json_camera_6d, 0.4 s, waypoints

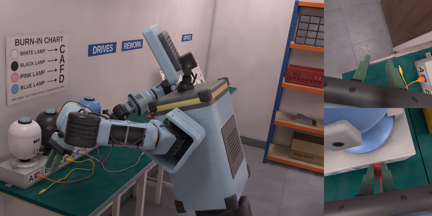R -334 174 1975, -55 72 42, 39 -23 89, 16. L -417 220 1320, -44 90 -4, -63 -28 73, 34. Base. Camera 807, 10 -95 -28
{"right": {"position": [-0.334, 0.174, 1.975], "rotation": [-0.741, -0.654, 0.155, 0.387, -0.227, 0.894], "gripper": 0.016}, "left": {"position": [-0.417, 0.220, 1.320], "rotation": [-0.642, -0.344, -0.685, -0.628, -0.277, 0.728], "gripper": 0.034}, "base": [0.000, 0.000, 0.000]}

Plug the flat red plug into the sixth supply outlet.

{"right": {"position": [-0.333, 0.174, 1.975], "rotation": [-0.741, -0.654, 0.154, 0.386, -0.226, 0.894], "gripper": 0.034}, "left": {"position": [-0.416, 0.220, 1.320], "rotation": [-0.642, -0.344, -0.685, -0.628, -0.277, 0.728], "gripper": 0.034}, "base": [0.000, 0.000, 0.000]}
